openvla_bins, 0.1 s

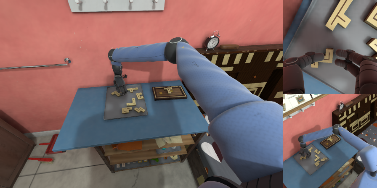R -188 -16 1038, -3 72 70, 67 53 -52, 30, tips 0 -27 159, 15 25 160, -15 25 160. Base. Camera 733, 0 -73 -68

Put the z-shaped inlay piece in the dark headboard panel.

127 128 128 126 128 128 49 128 128 128 128 128 128 128 128 128 128 128 128
